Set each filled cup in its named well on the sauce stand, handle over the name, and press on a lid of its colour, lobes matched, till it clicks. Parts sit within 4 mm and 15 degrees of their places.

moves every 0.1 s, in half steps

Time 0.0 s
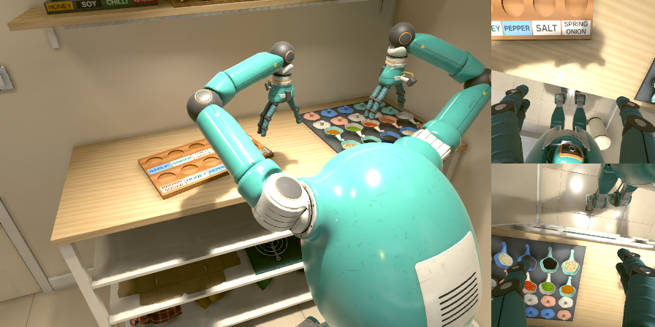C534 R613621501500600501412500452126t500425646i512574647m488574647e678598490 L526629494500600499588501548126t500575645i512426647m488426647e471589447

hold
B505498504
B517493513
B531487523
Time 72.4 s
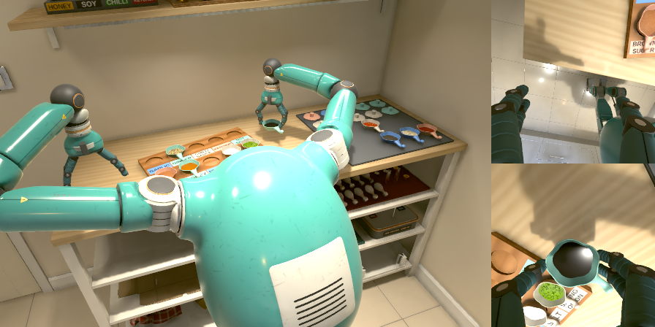C534 R518660562501600501595500468070t500453646i512541646m488540646e582613517 L393633431499600500590501544126t500575645i512426647m488426647e375598362

R371500528502494500500
R371500528502494502500
R378500526502494502500
R397502521502496500500
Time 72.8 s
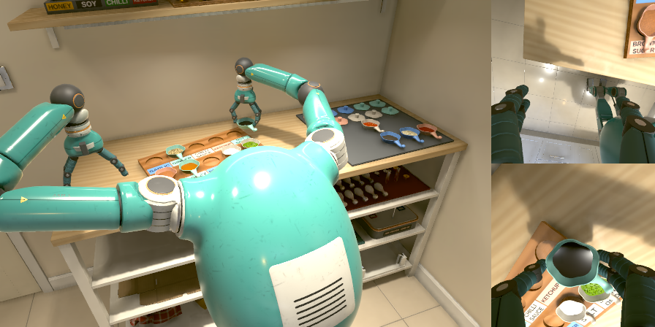C534 R494660567500600501596500472070t500453646i512541646m488540646e554615523 L393633431499600500590501544126t500575645i512426647m488426647e375598362

R417502517502496500500
R442506512
R465510509
R485508505
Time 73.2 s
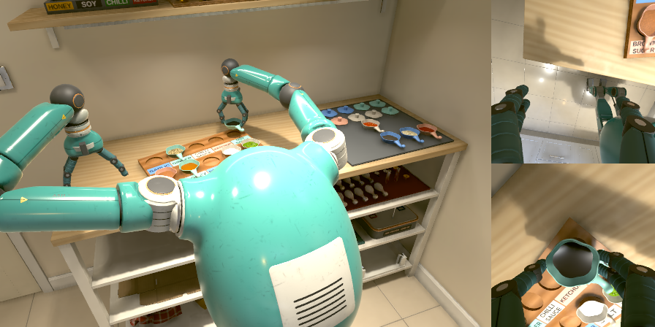C534 R480662570500600501596500474070t500453646i512541646m488540646e538615522 L393633431500600500590501544126t500575645i512426647m488426647e375598362

hold
hold
hold
hold
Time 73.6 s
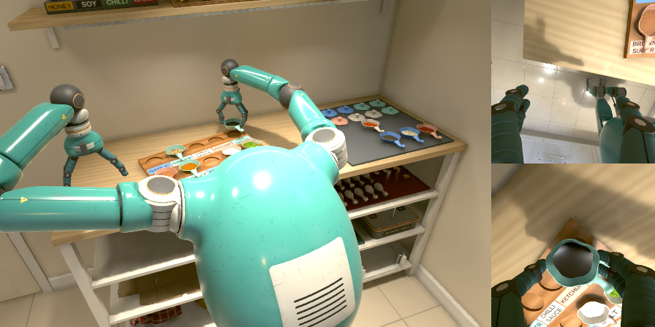C534 R480662570500600502596500474070t500453646i512541646m488540646e537615522 L393633431500600500590501544126t500575645i512426647m488426647e375598362

R502510498
R505520497500498500500
R505528497500496500500
R503530496
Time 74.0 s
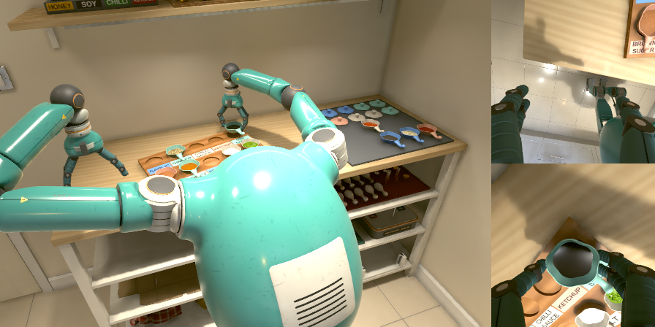C534 R481667569500600502597501475070t500453646i512541646m488540646e539617522 L393633431500600500590501544126t500575645i512426647m488426647e375598362

R502530498
R500524500
R500518500
R500514500
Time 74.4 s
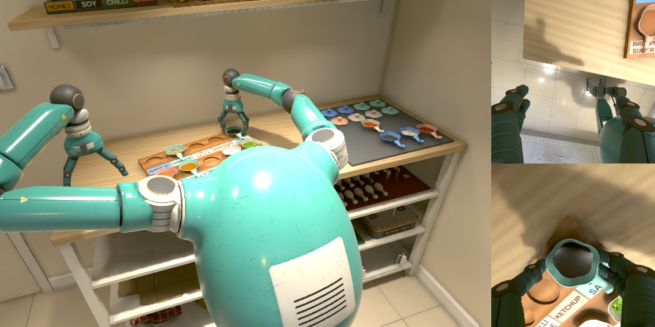C534 R481672569500600502597501475070t500453646i512541646m488540646e540620522 L393633431500600500590501544126t500575645i512426647m488426647e375598362

R500508500
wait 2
R500502500t500505500i500496500m500496500
R500500500t500502500i500499500m500499500
Rt500499500i500501500m500501500
Rt500498500i500502500m500502500
Rt500497500i500503500m500503500
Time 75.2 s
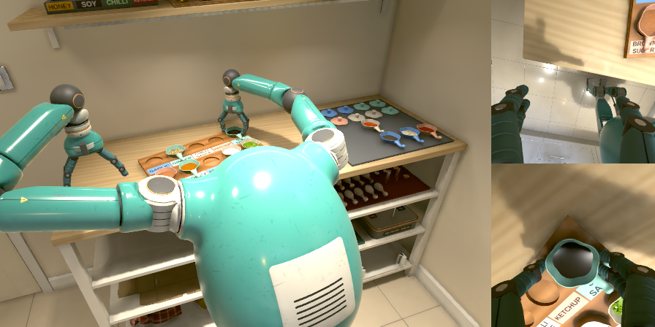C534 R481672569500600502597501475073t500452646i512543646m488542646e541620522 L393633431500600500590501544126t500575645i512426647m488426647e375598362

Rt500496500i500504500m500504500
Rt500488500i500514500m500514500
R500486500t500491500m500514500
R500466500t500494500m500511500
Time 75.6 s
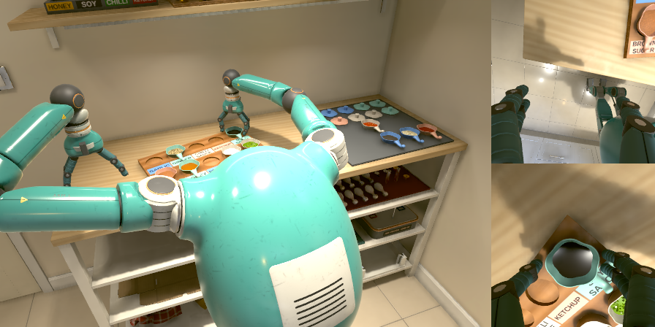C534 R481671569500600501597500475093t500443646i512553647m488552647e540620522 L393633431500600500590501544126t500575645i512426647m488426647e375598362

R521452496
R551452492
R586466489500502500500
R615486485498504500500
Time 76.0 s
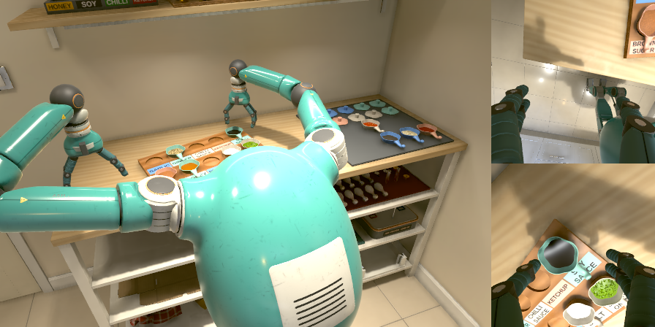C534 R491662568500600502597501475098t500442646i512557647m488557647e552615523 L393633431500600500590500544126t500575645i512426647m488426647e375598362

R632498483498506500500
R632500483498506500500
R632500483498506500500
R632500483498506500500
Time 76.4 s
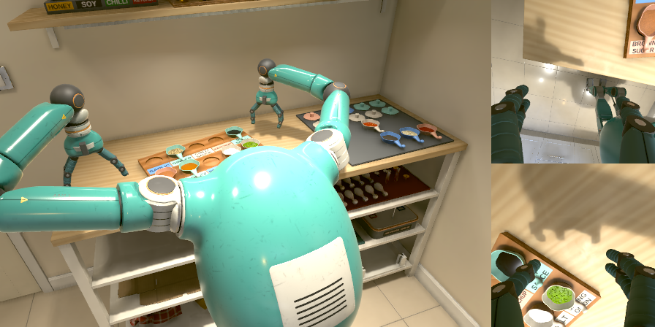C534 R520662565500600502596501471098t500442646i512557646m488557647e579615518 L393633431500600500590500544126t500575645i512426647m488426647e375598362

R634500483498508500500e607476449
R632500483500508500500
R634500483500508500500
R632500483498506500500
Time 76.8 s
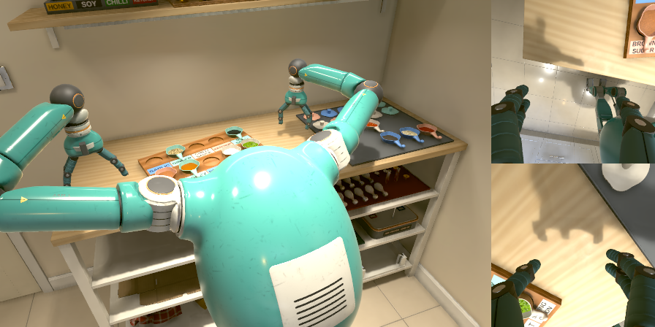C534 R549662561500600501594501465098t500442646i512557646m488557647e601610505 L393633431500600500590500544126t500575645i512426647m488426647e375597362

R632500485498506500500
R632500483500508500500
R632498483500508500500
R632498485500508500500
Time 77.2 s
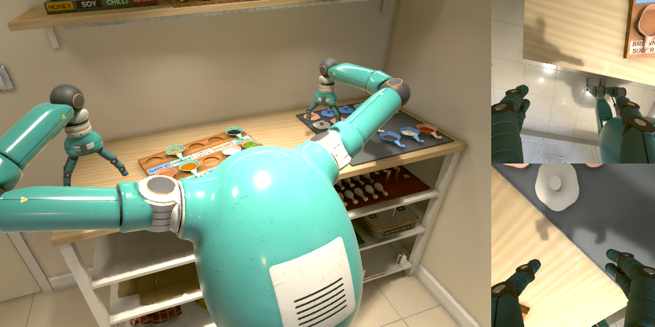C534 R579662557500600501592501460098t500442646i512557646m488557647e614603490 L393633431500600500590500544126t500575645i512426647m488426647e375597362

R634500485500508500500
R634500485500508500500
R634498483500506498500
R632498483500506498500
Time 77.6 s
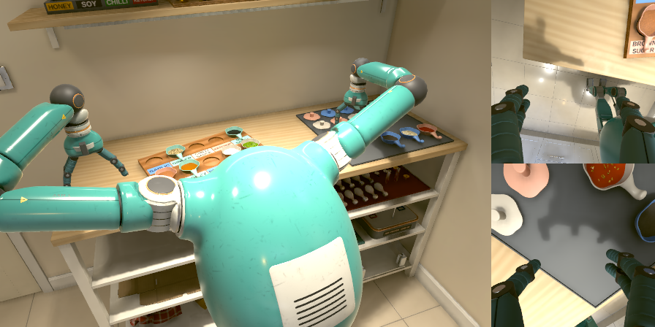C534 R608662554500600500589500455098t500442646i512557646m488557647e619596479 L393633431500600500590500544126t500575645i512426647m488426647e375597362

R630500484500506500500
R628500486500506500500e506504491
R615504487
R594508489500502498500
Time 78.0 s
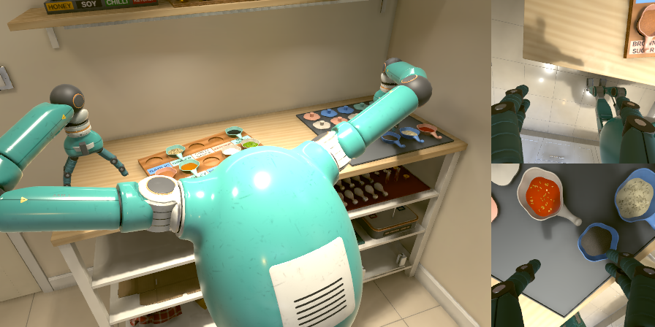C534 R635662550499600500588501452098t500442646i512557646m488557647e620596477 L393633431500600500590500544126t500575645i512426647m488426647e375597362

R565516491500502498500
R538520496500502498500
R516516499
hold
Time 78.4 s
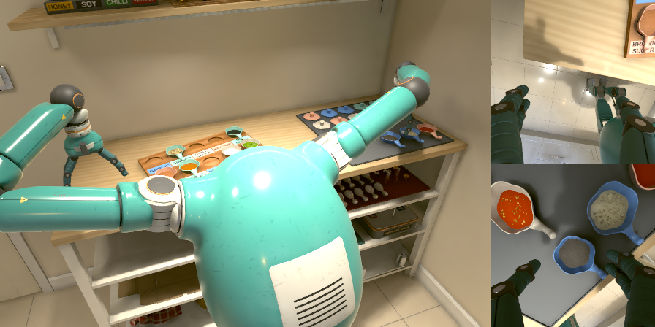C534 R645665549500600500587500451098t500442646i512557646m488557647e620598479 L393633431500600500590501544126t500575645i512426647m488426647e375597362

R500500500
hold
R500500500
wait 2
R498510498t500506500i500495500m500495500
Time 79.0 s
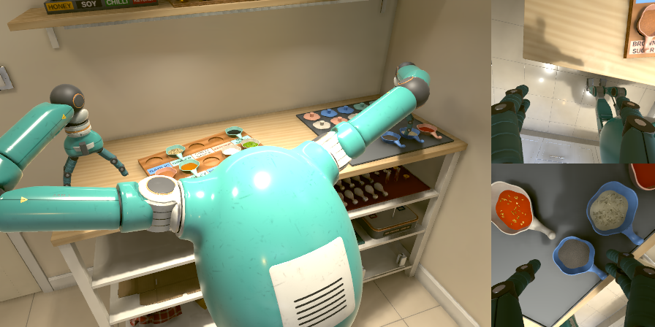C534 R645666549500600500587500451098t500442646i512557646m488557647e620598478 L393633431500600500590501544126t500575645i512426647m488426647e375597362

R499520496500498500500
R499528496i500495500m500495500
R501532496500498500500i500495500m500495500
R500530498i500495500m500495500
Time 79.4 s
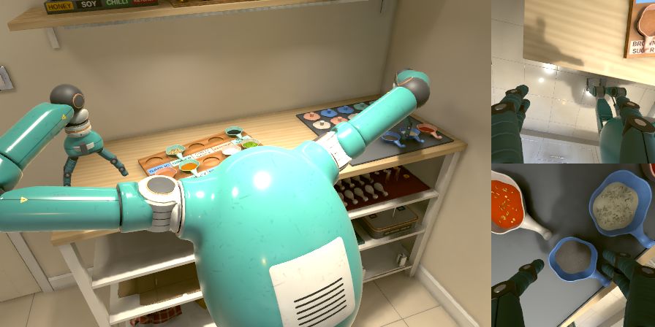C534 R645672548500600500588500452087t500447646i512551646m488551647e620598478 L393633431500600500590501544126t500575645i512426647m488426647e375597362

R500522500t500501500i500495500m500495500
R500510500t500503500i500495500m500495500
R500504500t500504500i500495500m500495500
R500500500t500504500i500495500m500495500
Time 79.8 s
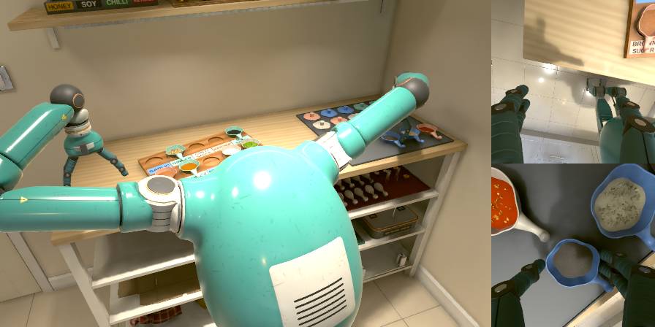C534 R645674548500600500588500452078t500450646i512545646m488545647e620599479 L393633431500600500590501544126t500575645i512426647m488426647e375597362

Rt500504500i500495500m500495500
Rt500503500i500495500m500495500
Rt500504500i500495500m500495500
Rt500499500i500500501m500495500
Rt500503500i500498500m500499500
Rt500507500i500496500m500497500
Rt500508500i500494500m500496500
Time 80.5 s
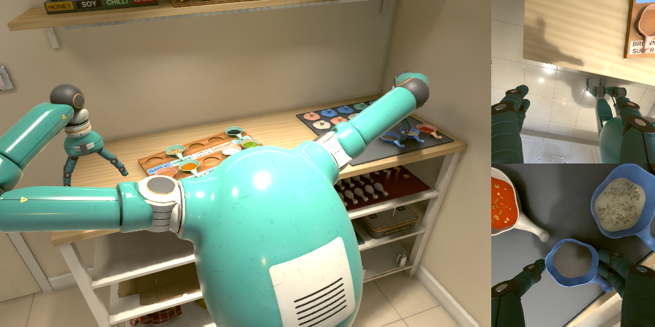C534 R645674548500600500588500452072t500452646i512542647m488541647e620599479 L393633431500600500590501544126t500575645i512426647m488426647e375597362

R500496500t500508500m500495500
R500480500i500494499m500494499
R496460499
R480442496
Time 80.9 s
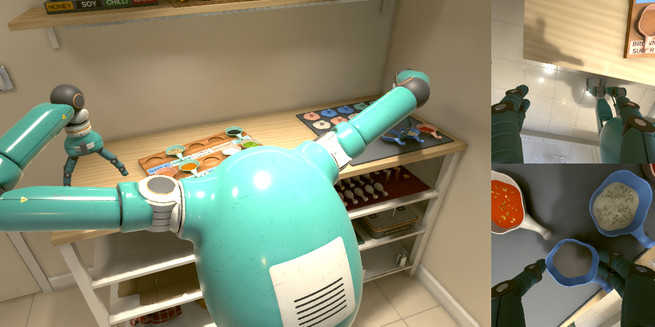C534 R645670548500600500588500452071t500453646i512541647m488540646e620598478 L393633431500600500590501544126t500575645i512426647m488426647e375597362

R459436491500498500500
R423456486
R388482481500496500500e508478461
R372498477
